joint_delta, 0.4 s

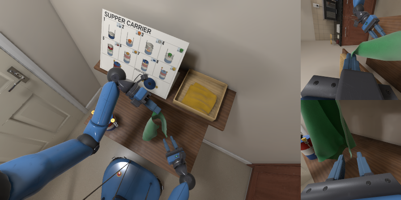R joints 9 -17 96 75 -56 90, 455 -97 181, 64 70 -32, 74 -67 0, 34. L joints -1 20 106 69 -109 -152, 502 15 428, -7 -88 -46, 9 46 -88, 2. Torso joints 841. Base. Camera 293 -51 1037, 36 17 -92, 47 -88 2

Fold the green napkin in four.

R473518479503527504500 L500500500500500500501 B500500500
